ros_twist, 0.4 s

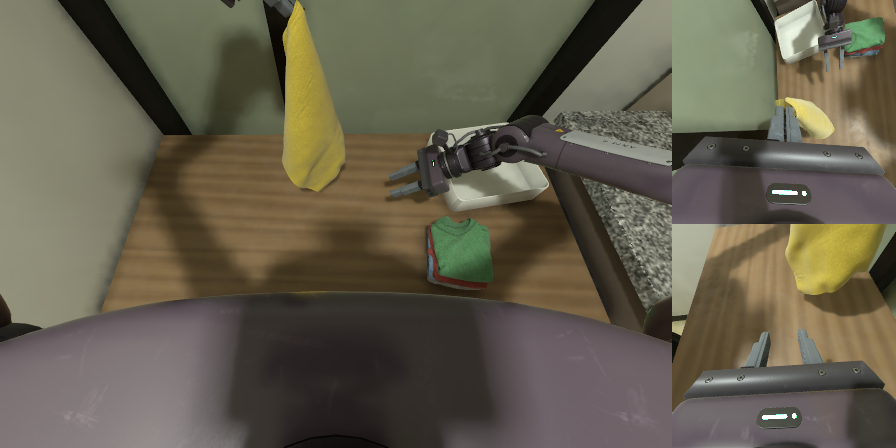R 505 -149 151, 1 79 -62, 100 -2 0, 40. L 616 80 489, 25 -60 -76, -92 11 -38, 2. Base. Head 0 64. Camera 119 -1 723, 43 0 -90, 0 -100 0

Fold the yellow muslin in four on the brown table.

right_twist: {linear: {x: -0.010, y: -0.019, z: 0.019}, angular: {x: -0.12, y: 0.01, z: 0.00}}
right_gripper: {position: 0.030}
left_twist: {linear: {x: 0.091, y: -0.040, z: -0.017}, angular: {x: 0.10, y: -0.28, z: 0.01}}
left_gripper: {position: 0.000}
cmd_vel: {linear: {x: 0.000, y: 0.000}, angular: {z: 0.000}}
head: {pan: 0.00, tilt: 0.00}
